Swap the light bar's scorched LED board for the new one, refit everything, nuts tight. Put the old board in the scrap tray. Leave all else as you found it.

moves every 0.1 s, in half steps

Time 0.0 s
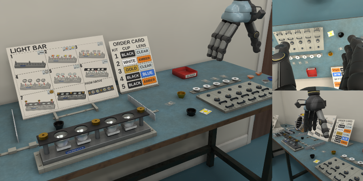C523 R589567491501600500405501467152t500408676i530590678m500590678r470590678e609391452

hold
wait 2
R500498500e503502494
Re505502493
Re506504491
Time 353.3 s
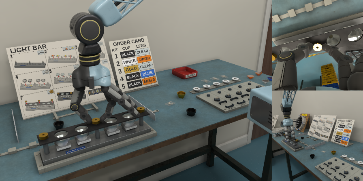C523 R463603438500600500599500516023t500476676i530625657m500522678r470624657e557476470

R500500500500504500500t500505498i500497503m500490497r500497503
R502500500500512500500t500510496i500493506m500482493r500493506
R502500500500542500500t500513495i500493506m500477491r500493506
R500498500500572500500i500492506m500479491r500492506
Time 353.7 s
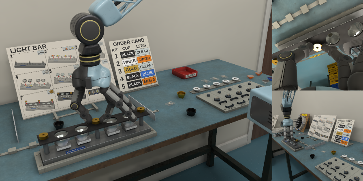C523 R463603438500600500600500494020t500477675i530619662m500520678r470618662e557474469

R500498500500588500500t500514495i500492506m500478491r500492506e491472468
R500498500500590500500i500492506r500492506
R498498500500590498500i500492505r500492505
R498498500500592498500i500492505r500492505
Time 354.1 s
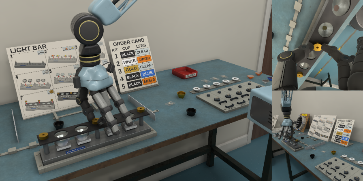C523 R463603438500600500574500433019t500477675i530609669m500520678r470609669e555468461

R498498500500594500500i500492505r500492505
R500498500500594500500i500492505r500492505
R498498500500594500500i500492504r500492504
R498498500500594500500
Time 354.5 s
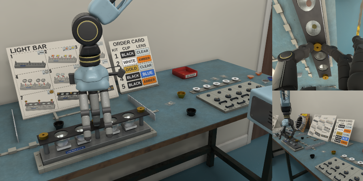C523 R463603438500600500512500401019t500477675i530599674m500520678r470599675e552462452

R498498500500596500500
R498500502498598500500i500496501r500496501
R498498502498598500500
R498498502500598498500
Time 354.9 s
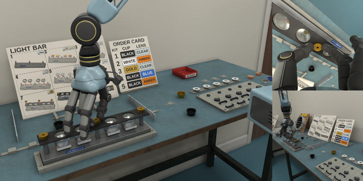C523 R463603438500600500443500418019t500477675i530595676m500520678r470594676e549457443

R498500502500598498500
R500500502500598500500
R500498502500598500500
R500498502500600500500
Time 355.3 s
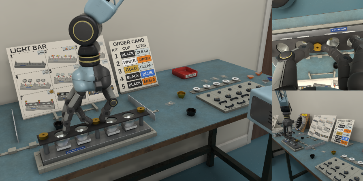C523 R463603438500600500403500478019t500477675i530594676m500520678r470594676e546454433

R500500502500600498500
R500500502500602498500
R502500502500602500500
R502500502500602500500
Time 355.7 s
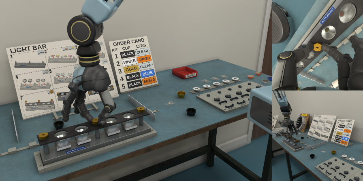C523 R462603438500600499414500551019t500477675i530594676m500520678r470594676e543452422

R502500502500602500500
R502500500500604498500
R502500500500604498500
R502500500500602498500
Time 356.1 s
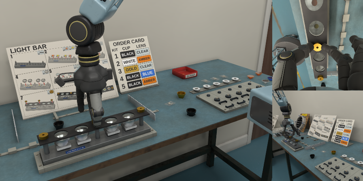C523 R462603438500600499475501597019t500477675i530594676m500520678r470594676e540452412

R502500500500602500500
R502500500502602500500
R502500500502602498500
R502500500500604498500
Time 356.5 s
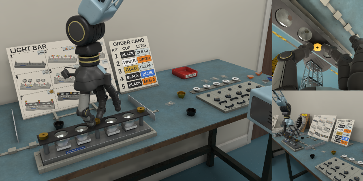C523 R462602438500600500550500587019t500477675i530594676m500520678r470594676e537453402

R502500500500602500500
R502500498500600500500
R502500498500598500500
R500500498500598498500
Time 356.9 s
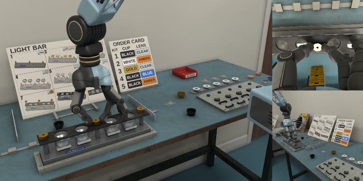C523 R463602438500600500596501529019t500477675i530594676m500520678r470594676e534455392

R500500498500598498500
R500500498500598500500
R500500500502598500500
R500500500500572498500
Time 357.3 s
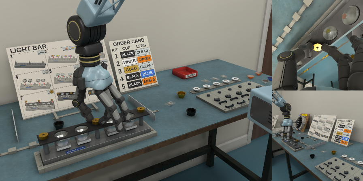C523 R463602438500600500591500459019t500477675i530594676m500520678r470594676e531458382

R498500500500532500500
hold
hold
Rt500512496
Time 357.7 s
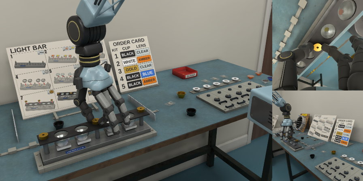C523 R463602438500600500588500452019t500477675i530594676m500520678r470594676e530459380

R500496500t500506498m500489496
Rt500499500m500499500e499502492
R498496500m500501500
Rt500499500e496506485
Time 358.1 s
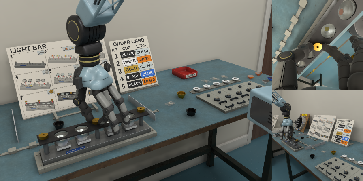C523 R462602438500600500588500453023t500476675i530594676m500522679r470594676e530460379

R500498500500496500500t500499500m500500499
R502500500500488498500t500498500i500504498m500501499r500504498
R502500500500456500500t500495500i500507497m500505499r500507497
R500500500500420500500t500494500i500518491m500507500r500515492
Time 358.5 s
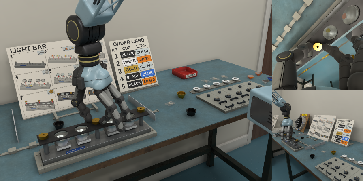C523 R462602438500600500597500474028t500473676i530599674m500525678r470599674e530460379

R502498502500404500500i500520489m500505500r500521488
R500498500500402500500i500518488r500519488
R500498498500402500500i500512491r500515490
R500498500500402502500i500505495r500508493
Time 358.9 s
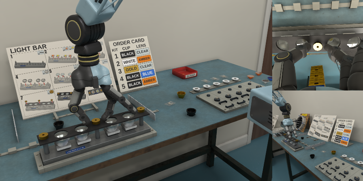C523 R462602438500600501589500546036t500470676i530619662m500529678r470621661e533456389

R502500500500402502500i500508493r500505496
R502500500500402500500i500505496r500503497
R500498500500402500500
R500500500498400500500
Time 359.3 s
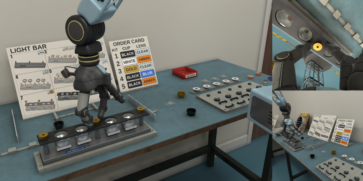C523 R462602438500600501534499594036t500470676i530624657m500529678r470621660e536453399

R502500500498398500500
R502498500500398500500r500503497
R500498500500398502500r500503497
R500500500500398502500r500503497
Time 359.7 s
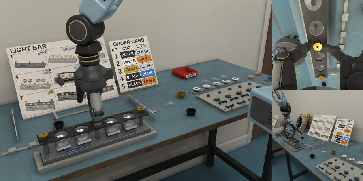C523 R462602438500600500459499591036t500470676i530625657m500529678r470619662e539452409

R502500502500398500500r500503497
R502500500500398500500r500503497
R500500500498398500500r500503497
R500500500498398500500
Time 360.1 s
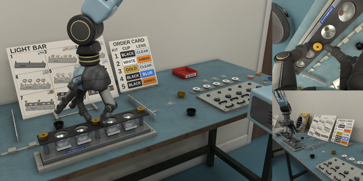C523 R463602438500600500407500536036t500470676i530625657m500529678r470616664e543452420

R500498500500398500500
R502498500500398500500
R502500500500398500500r500506495
R500500502500398502500e511510542
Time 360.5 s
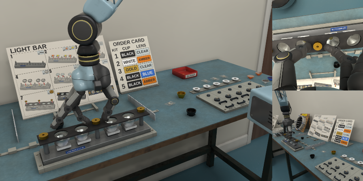C523 R463602438500600500408500461036t500470676i530625657m500529678r470616664e546453430

R500500500500400502500
R502500500500402500500r500505496
R502500502500404500500r500505496
R500500502500402500500r500505496
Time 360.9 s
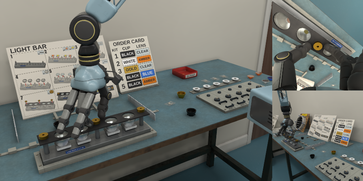C523 R463602438500600500459500409036t500470676i530625657m500529678r470621660e549456439

R500500500500402500500r500504496
R500500500500404502500
R500500500500404502500
R502500500500406500500
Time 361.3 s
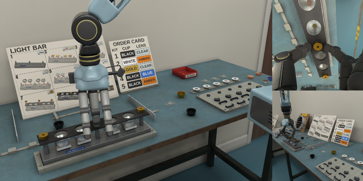C523 R463602438500600500530500405036t500470676i530625657m500529678r470624657e551460449

R500500500500406500500
R500500500500406500500
R502500500500408502500
R500500500500408502500
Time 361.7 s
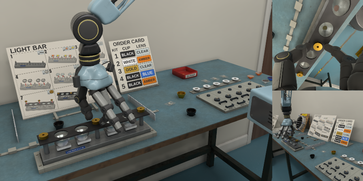C523 R463602438500600500585500447036t500470676i530625657m500529678r470624657e554466459

R500500500500408500500e512536549
R500500500500408500500
R502500502500410502500
R502500500500438502500
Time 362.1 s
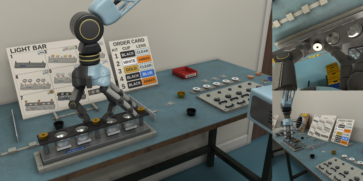C523 R463602438500600500599500511036t500470676i530625657m500529678r470624657e557473468

R500500498500474500500
hold
hold
hold
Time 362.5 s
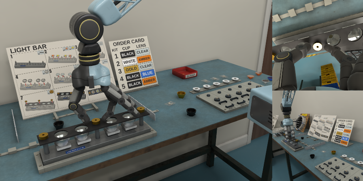C523 R463602438500600500599500516036t500470676i530625657m500529678r470624657e557474469

hold
R502502500t500502500m500498500
R502504500t500505500m500495500
Rt500509500m500492500
R500500500t500504500m500496500
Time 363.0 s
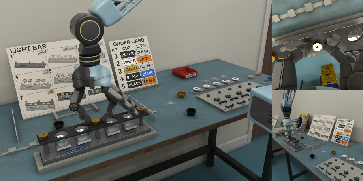C523 R463603438500600500599500516028t500473676i530625657m500525678r470624657e557474469

Rt500504500m500496500
R500500500500502500500t500501500m500499500
R500500500500504500500t500506498i500498502m500492497r500497503
R502500500500512500500t500511496i500494505m500484494r500493506e502500500
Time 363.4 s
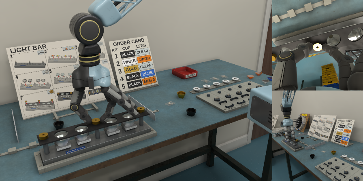C523 R463603438500600500599500515023t500476676i530624657m500522678r470624657e557474469

R502498500500540500500t500514495i500493506m500479492r500493506
R500498500500572500500i500492506r500492506
R500498498500588500500t500514495i500492506r500492506
R500498500500590500500i500492506r500492506
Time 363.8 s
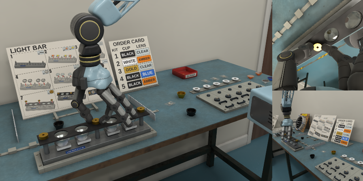C523 R463603438500600500595500469020t500477675i530615665m500520677r470615665e556470464

R500498500500590498500i500492505r500492505
R500498500500592498500i500492505m500480492r500492505
R498498500500594500500i500492505r500492505
R500498500500594500500i500492505r500492505
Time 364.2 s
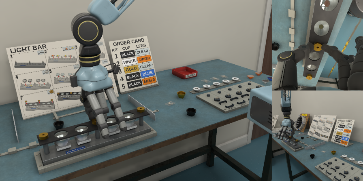C523 R463603438500600500554500416020t500478675i530606671m500521677r470605671e553464455

R500500500498594500500i500492504r500492504
R498500500498596500500
R500498500500596498500
R498498500500596498500i500496501r500496501
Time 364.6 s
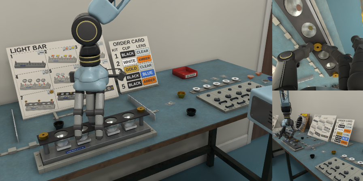C523 R463603438500600500485500401020t500478675i530598675m500521677r470597675e550459446

R498500500500598500500
R500500502500598500500
R500500500500598500500
R500500502500600500500
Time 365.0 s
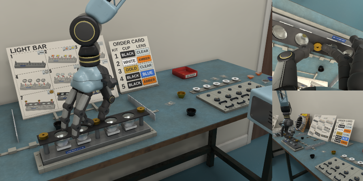C523 R463603438500600500423500437020t500477675i530594676m500520677r470594676e547455436

R500500502500600500500
R500500502500602498500
R500500502498602498500
R500500502500602500500
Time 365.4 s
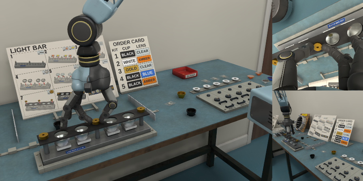C523 R463603438500600500400500508020t500477675i530594676m500520677r470594676e544453426

R500500502500604500500
R500500500500604500500
R502500502500602500500
R502500500500602498500
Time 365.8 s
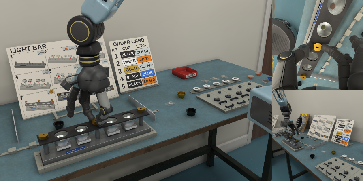C523 R462603438500600499434500575019t500477675i530594676m500520677r470594676e541452416

R502500500500602498500
R502500500500602498500
R502500500502604500500
R502500500502604500500
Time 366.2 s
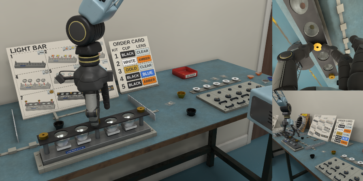C523 R462603438500600500506500600019t500477675i530594676m500520677r470594676e538452406

R502500500500602500500
R502500500500602498500
R502500500500602498500
R500500500500600500500
